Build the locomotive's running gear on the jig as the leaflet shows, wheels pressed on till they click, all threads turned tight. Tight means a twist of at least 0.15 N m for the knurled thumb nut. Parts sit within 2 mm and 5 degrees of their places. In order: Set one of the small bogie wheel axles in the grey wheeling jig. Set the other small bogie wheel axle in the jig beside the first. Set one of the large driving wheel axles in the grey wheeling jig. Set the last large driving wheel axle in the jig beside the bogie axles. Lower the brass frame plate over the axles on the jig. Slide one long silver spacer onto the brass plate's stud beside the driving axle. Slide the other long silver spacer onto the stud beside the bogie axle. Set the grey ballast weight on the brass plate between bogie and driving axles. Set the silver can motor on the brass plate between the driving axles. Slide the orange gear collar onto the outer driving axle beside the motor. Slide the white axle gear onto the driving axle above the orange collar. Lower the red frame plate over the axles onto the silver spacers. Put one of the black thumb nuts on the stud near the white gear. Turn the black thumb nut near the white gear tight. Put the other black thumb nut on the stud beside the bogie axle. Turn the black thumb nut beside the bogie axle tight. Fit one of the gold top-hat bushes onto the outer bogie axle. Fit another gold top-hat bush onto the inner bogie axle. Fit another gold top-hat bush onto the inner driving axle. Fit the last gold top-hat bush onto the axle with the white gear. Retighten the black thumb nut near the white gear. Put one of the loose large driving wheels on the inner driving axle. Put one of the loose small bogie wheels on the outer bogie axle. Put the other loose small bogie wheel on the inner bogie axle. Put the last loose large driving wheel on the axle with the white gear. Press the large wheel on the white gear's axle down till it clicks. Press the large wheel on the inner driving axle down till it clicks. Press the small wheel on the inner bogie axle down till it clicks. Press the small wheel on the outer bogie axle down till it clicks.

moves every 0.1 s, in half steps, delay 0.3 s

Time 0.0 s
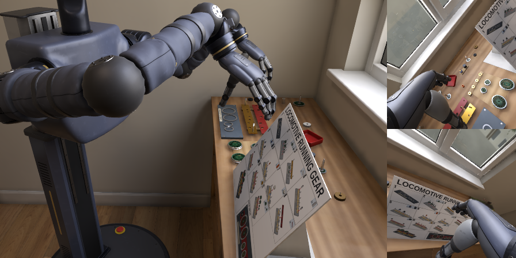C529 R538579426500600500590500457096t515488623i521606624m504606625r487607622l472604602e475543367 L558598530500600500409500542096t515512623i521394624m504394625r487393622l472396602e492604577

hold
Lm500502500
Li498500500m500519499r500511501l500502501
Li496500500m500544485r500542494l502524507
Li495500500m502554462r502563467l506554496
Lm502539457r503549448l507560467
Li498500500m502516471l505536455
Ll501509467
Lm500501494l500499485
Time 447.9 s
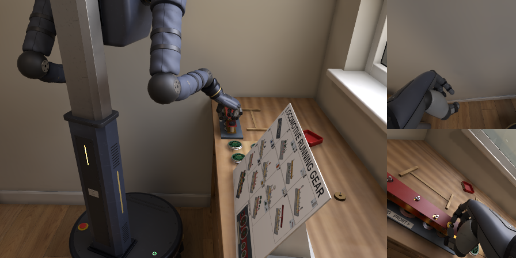C529 R542649541505600499600495499005t518532606i518560608m507544564r490542558l479541552e484584468 L374664604500600500539500408010t515471624i515436626m506456574r490460566l478461559e371581509

Rm500500506l500499503
Rt499499500m500500506
Ri500501499m499500505r500500502
Rr500500502l500500502
Rm500500502r500500502
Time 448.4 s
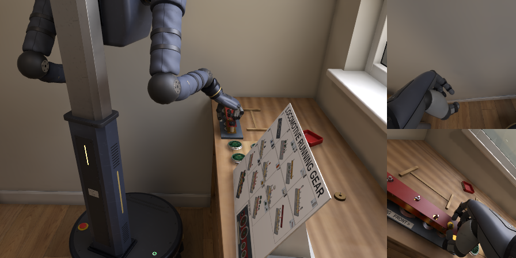C529 R542649541505600499600495499014t518526607i517567608m507544570r490541561l478540555e484584468 L374664604500600500539500408010t515471624i515436626m506456574r490460566l478461559e371581509

Rr500500502l500500502
Rr500500502l500500502
hold
Rt500505500i500496501r500499501l501499502
R498502502r500499501
R494504502i501495500
Ri501494500
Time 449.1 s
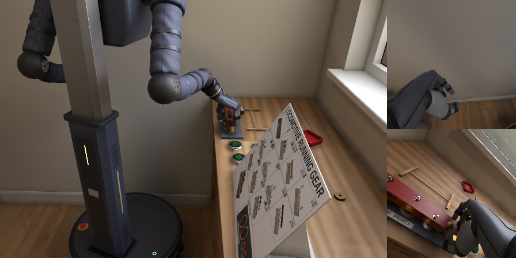C529 R542649541505600499600495499015t517526607i517568607m506544574r490541565l478540559e484584468 L374664604500600500539500408010t515471624i515436626m506456574r490460566l478461559e371581509

Rt501501500i501494500
Rt501502500i500500499
Rt500503500
Rt500503500
Rt500503500
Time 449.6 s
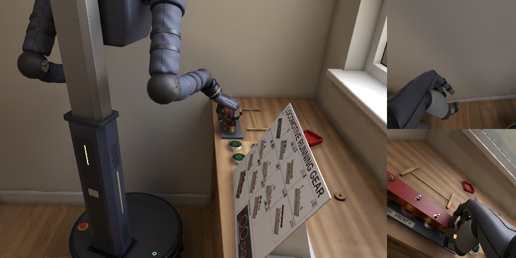C529 R542649541505600499600495499006t518531607i518561609m506544574r490540566l479539560e483584468 L374664604500600500539500408010t515471624i515436626m506456574r490460566l478461559e371581509

Rt500503499
hold
Rt500498499
R502496498502500500500t500500499i500496499m500500498r500501498l500500498
R502494496t500501499m500500497r500500497
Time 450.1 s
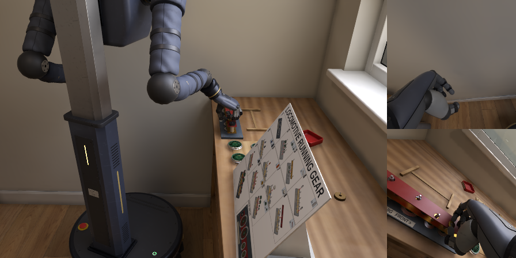C529 R541649541505600499600495499003t518535607i518563608m506544574r490540566l479539560e483584468 L374664604500600500539500408010t515471624i515436626m506456574r490460566l478461559e371581509

Rt500502499m500500497r500500497l501500497
Rm500500497r500500497
R500500502m500500497r500500497l500500497
R500500504m500500497
R500500506r500501498l500501499
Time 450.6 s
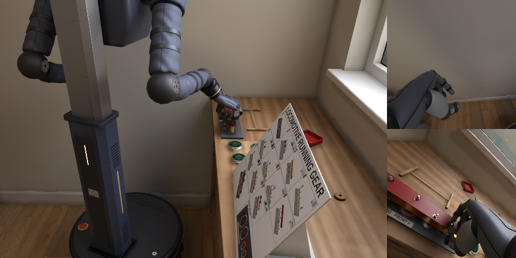C529 R542648540505600500600495499003t518534606i518562608m507544571r490540563l479539557e483584467 L374664604500600500539500408010t515471624i515436626m506456574r490460566l478461559e371581509

Ri500498499
hold
R500502502
hold
R500502500
